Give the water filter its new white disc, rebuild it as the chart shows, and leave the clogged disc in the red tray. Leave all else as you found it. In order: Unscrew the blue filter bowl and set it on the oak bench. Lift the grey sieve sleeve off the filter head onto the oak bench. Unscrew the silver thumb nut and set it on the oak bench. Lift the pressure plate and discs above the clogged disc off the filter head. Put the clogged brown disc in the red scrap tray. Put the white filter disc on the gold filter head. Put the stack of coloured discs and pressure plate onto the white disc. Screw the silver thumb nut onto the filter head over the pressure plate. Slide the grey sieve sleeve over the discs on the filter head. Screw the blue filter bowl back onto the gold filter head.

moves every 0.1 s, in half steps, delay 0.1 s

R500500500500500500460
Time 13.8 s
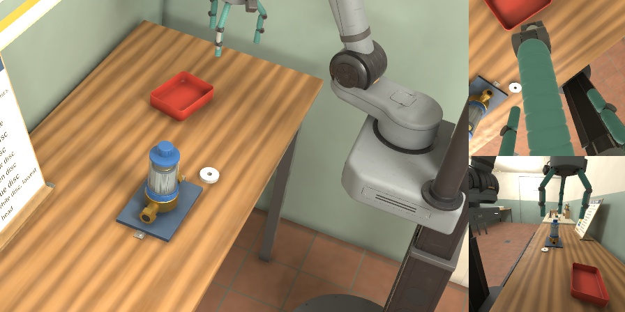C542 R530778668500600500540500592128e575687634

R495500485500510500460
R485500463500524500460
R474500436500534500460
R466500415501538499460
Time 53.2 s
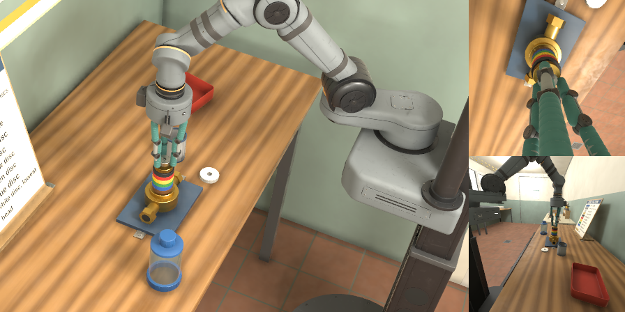C542 R496807583500600500566500575027e544700588

R499498499500386500500
R499498499500386500500
R499498499500386500500
R499498499500386500500
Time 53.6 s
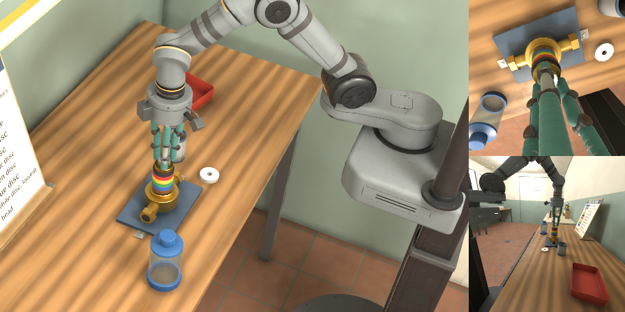C542 R495807584500600500488500599027e544700590

R499498499499386499500
R499498499499386499500
R500498500500386500500
R501498499500384500500
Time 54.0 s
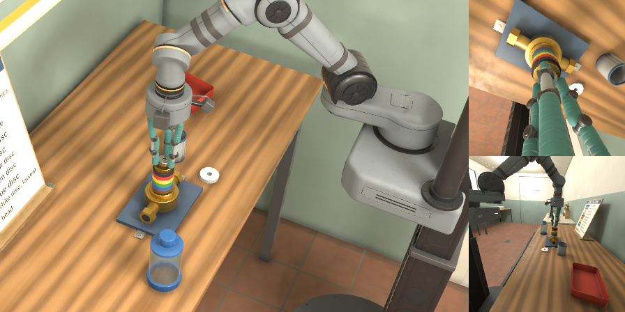C542 R495807584500600500418500557027e544701592

R501498499500386500500
R501498499500386500500
R501498499500386500500
R501498499500386500500
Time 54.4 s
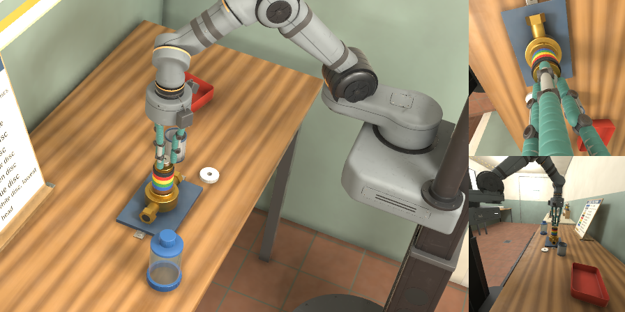C542 R495807583500600500406500465027e544702593

R501498499500386500500
R500498500500410500500
R500500500499456499500
R501500501499488499500
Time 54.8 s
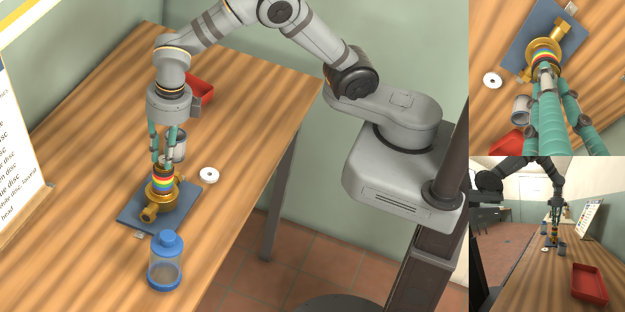C542 R495807583500600500449500414027e545702593

hold
hold
R500500500500504500513
R500500500500514500500
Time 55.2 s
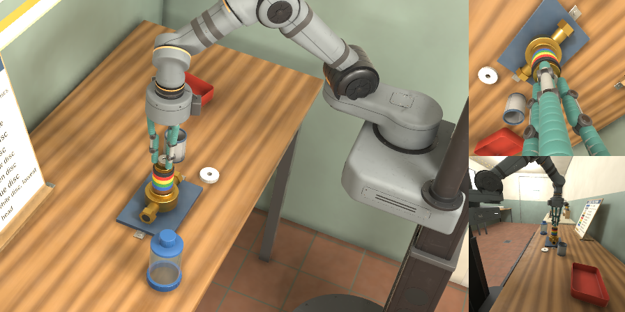C542 R495807583500600500453500412027e545702594

R501500501500552500500
R501500501500592500500
R500500500500612500500
R500500500500618500500
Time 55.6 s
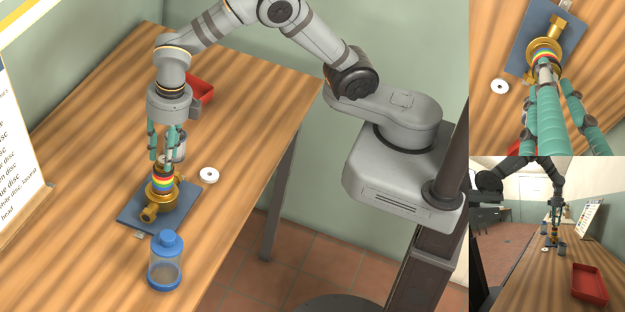C542 R495807584500600500425500434040e545702593

R500498500500618500500
R500498500500620500500
R500500500500622500500
R500502500500620500500
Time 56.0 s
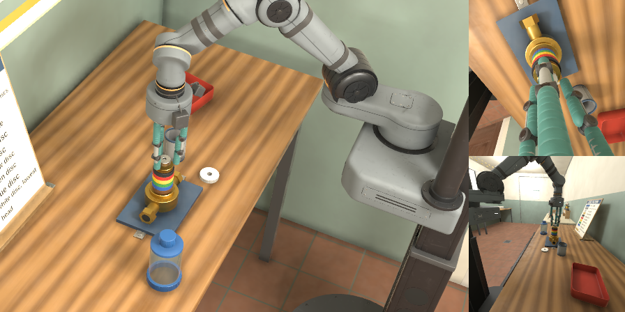C542 R495807584500600500404500528040e544701592

R500500500500618500500
R500500500500620500500
R500500500500622500500
R500500500500620500500
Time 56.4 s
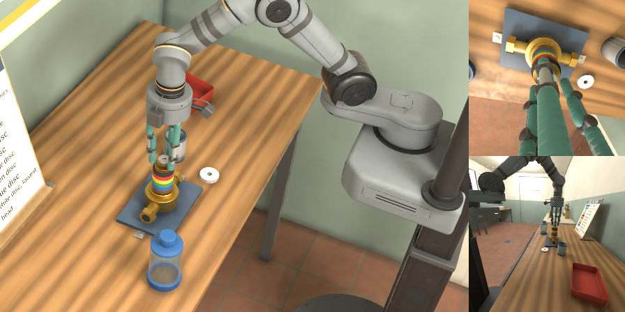C542 R495807584500600500462500593040e544700591

R499500499500618500500
R500500500500618500500
R500500500500620500500
R500498500500620500500
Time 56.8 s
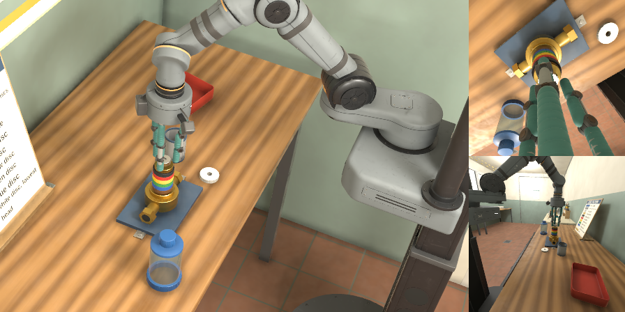C542 R495807584500600500548500588040e544700589

R500500500500620500500
R500500500501620499500
R500500500501620499500
R499500499501620501500
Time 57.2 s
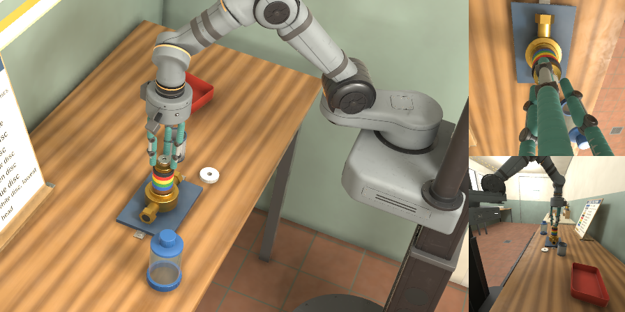C542 R495807584500600499599500517040e543699587

R501500499501620501500
R501500499500620500500
R500500500500620500500
R500500500501610499500
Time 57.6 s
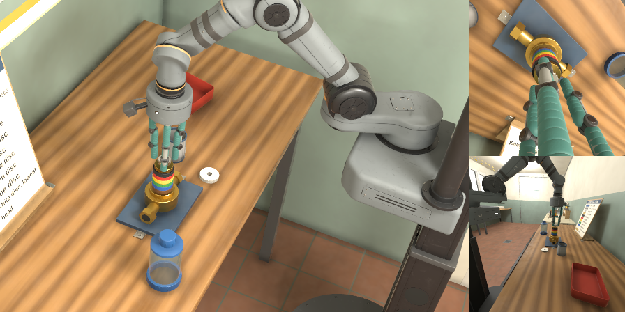C542 R495807583500600499582500442040e544699585

R500500500501568499500
R500500500500524500500
hold
R499500501500500500500
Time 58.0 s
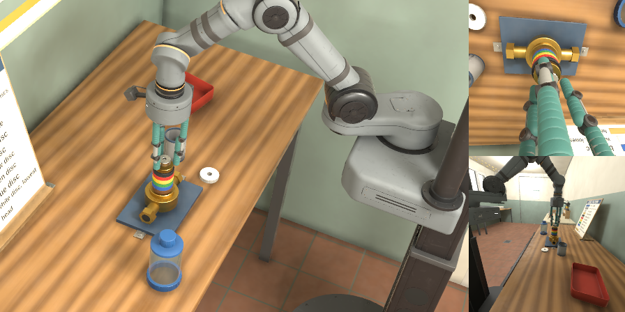C542 R495807583500600500541500409040e544699584

hold
hold
R500500500500496500482
R500500500500486500500
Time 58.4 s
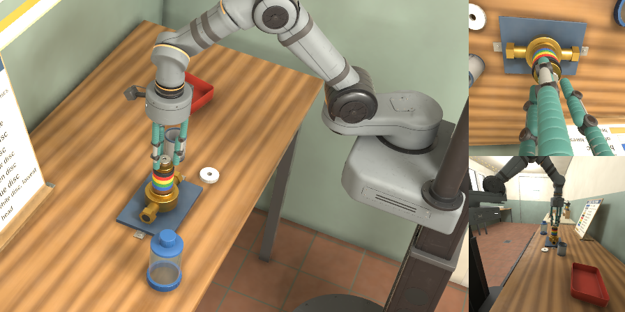C542 R495807584500600500541500409040e544699584

R500500500500448500500
R500500500500410500500
R499500501499388501500
R499500501499380501500
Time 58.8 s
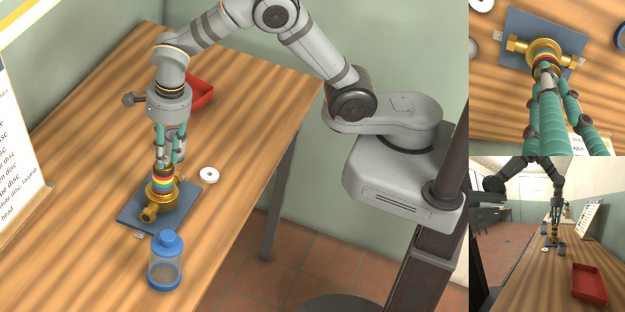C542 R496807584500600500570500429028e544699585

R500498500499380501500
R500498500500380500500
R500498500499382501500
R500498500499380501500
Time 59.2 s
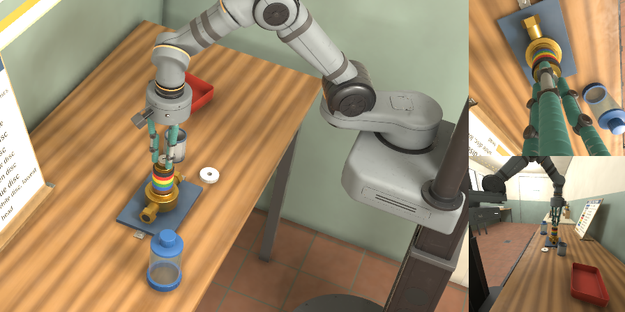C542 R495807584500600500599500511027e544699587

R500500500500380500500
R500500500500382500500
R500500500500380500500
R500500500500378500500
